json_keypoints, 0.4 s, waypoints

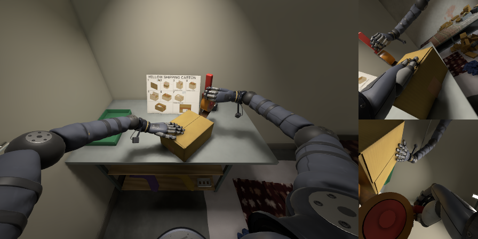R 660 -379 1044, 90 39 -18, -34 91 25, 17, tips 7 25 124, 20 54 123, 5 60 125, -11 64 122, -27 66 110. L 561 -105 862, -6 -34 -94, 15 93 -34, 30, tips 56 -104 74, 27 -143 97, 4 -153 102, -18 -145 97, -40 -123 85. Base. Head -19 41. Camera 129 -28 1399, 71 -24 -66, -32 -95 0
{"right": {"points": [552.1, -425.5, 1065.5, 666.7, -395.5, 1038.9, 654.2, -362.2, 1048.1], "thumb": [6.9, 25.1, 124.2], "index": [20.4, 53.8, 123.5], "middle": [4.9, 59.8, 125.0], "ring": [-11.5, 63.7, 121.8], "little": [-26.9, 66.5, 109.6]}, "left": {"points": [567.9, -64.9, 974.9, 564.5, -82.1, 853.6, 556.9, -128.3, 870.5], "thumb": [55.8, -103.5, 74.1], "index": [26.7, -143.4, 96.7], "middle": [4.5, -153.2, 101.9], "ring": [-17.6, -144.7, 97.4], "little": [-40.0, -122.6, 84.7]}, "base": [0.0, 0.0, 0.000], "head": [-0.328, 0.722]}

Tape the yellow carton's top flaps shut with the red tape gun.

{"right": {"points": [555.4, -422.3, 1091.5, 666.8, -384.0, 1066.3, 659.3, -364.3, 1072.4], "thumb": [22.5, 66.1, 107.2], "index": [19.7, 47.6, 121.2], "middle": [4.9, 58.3, 124.7], "ring": [-11.5, 58.5, 120.4], "little": [-31.3, 58.0, 108.1]}, "left": {"points": [566.6, -68.0, 969.0, 561.8, -87.5, 849.4, 556.3, -120.5, 860.2], "index": [26.7, -143.4, 97.0], "middle": [5.4, -143.6, 110.8], "ring": [-17.6, -141.8, 101.1], "little": [-39.9, -123.0, 84.8]}, "base": [0.0, -0.1, 0.000]}
